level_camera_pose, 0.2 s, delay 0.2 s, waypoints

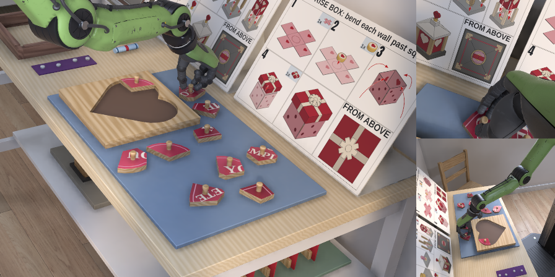R 26 754 1402, -16 97 16, 89 8 44, 15, tips 15 31 125, 24 61 126, 6 62 125, -10 40 66. Base. Camera 795, 5 54 84, 100 -9 0
R507689601484597516589508544015t500500500i500500500m500500500r500500500 B500500500

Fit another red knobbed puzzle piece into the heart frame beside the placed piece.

R507689600481596520592511537016i500501500m500499500
